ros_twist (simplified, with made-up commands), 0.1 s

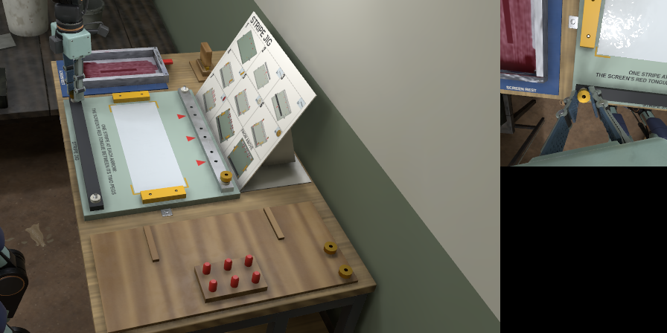R 319 355 63, 0 0 -100, 38 -92 0, 26. Base. Camera 241 -1023 943, 32 71 -63, 94 -32 12

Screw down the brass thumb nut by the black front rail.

twist: {linear: {x: -0.004, y: 0.006, z: 0.000}, angular: {x: 0.00, y: 0.00, z: -2.18}}
gripper: {position: 0.000}
cmd_vel: {linear: {x: 0.000, y: 0.000}, angular: {z: 0.00}}
